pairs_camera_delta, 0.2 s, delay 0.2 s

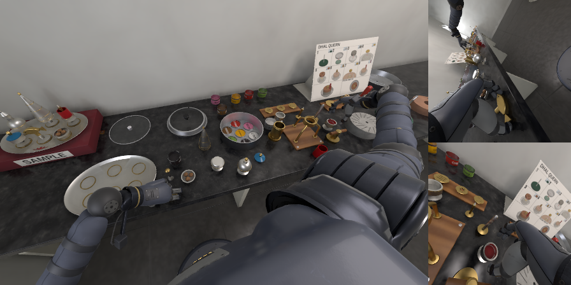R 592 -126 763, 0 61 79, -6 -79 61, 64, tips 15 7 124, 24 86 125, 6 87 125, -10 40 66, -21 39 59. L -176 202 590, -4 31 95, -97 21 -11, 64, tips 14 -6 124, 24 -86 125, 6 -85 125, -10 -40 64, -21 -39 57. Base. Head -34 52. Camera 605, 0 -62 -79

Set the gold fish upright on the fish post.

R: position x=+0 y=+0 z=+0 rotation rx=+0.1 ry=+0.0 rz=-0.1 grip=+1 thumb thumb_x=+0 thumb_y=+0 thumb_z=+0 index index_x=+0 index_y=+0 index_z=+0 middle middle_x=+0 middle_y=+0 middle_z=+0 ring ring_x=+0 ring_y=+0 ring_z=+0 little little_x=-1 little_y=+0 little_z=+0 | L: position x=-8 y=-23 z=-29 rotation rx=-4.1 ry=-0.5 rz=-4.7 grip=-16 thumb thumb_x=+1 thumb_y=-18 thumb_z=+0 index index_x=-1 index_y=+11 index_z=+0 middle middle_x=+0 middle_y=+9 middle_z=-1 ring ring_x=+0 ring_y=+0 ring_z=-5 little little_x=+1 little_y=+0 little_z=-3 | base forward=+0 left=+0 turn_left=+0.0
